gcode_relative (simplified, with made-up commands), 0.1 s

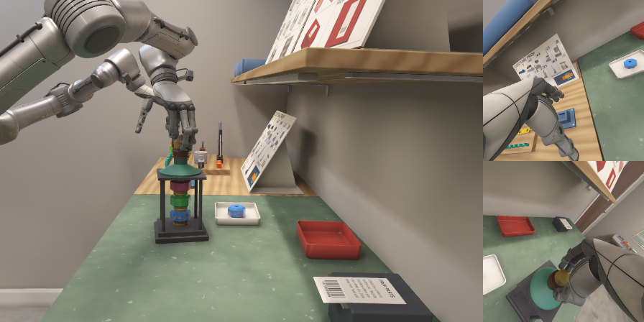R 585 -137 225, 0 0 -100, 17 -99 0, 41, tips 14 22 134, 25 79 136, 7 79 135, -11 43 71. L 603 250 215, 0 0 -100, -100 -1 0, 104, tips 9 10 133, 25 -112 135, 6 -113 135, -11 -113 131. Base. Camera 352 -1077 360, 38 91 -18, 93 -38 3

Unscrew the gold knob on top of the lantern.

T1 G91 G1 X-0.8 Y0.4 Z0.4 A0.3 B0.1 C-5.8 S33.3
T1 M100 (thumb) 1.0 3.0 0.0
T1 M100 (index) 0.0 -3.0 0.0
T1 M100 (middle) 0.0 -3.0 0.0
